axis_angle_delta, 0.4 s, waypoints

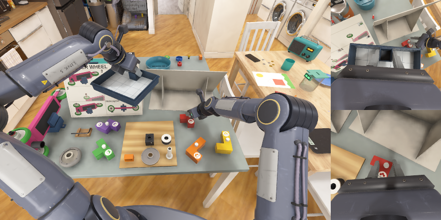R 660 11 74, 47 42 -78, 68 -73 1, 38. L 562 260 363, 55 -16 -82, -28 -96 0, 36. Base. Head 13 47. Camera 52 19 733, 66 15 -73, 22 -98 0

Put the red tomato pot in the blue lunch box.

right position: 0.2 0.0 -1.7; rotation: 0.79 0.60 0.11 0.5; gripper: 3.8
left position: 0.0 0.0 0.0; rotation: 0.49 0.87 0.01 0.2; gripper: 2.6
base: 0.0 0.0 0.0
head: -0.1 0.0
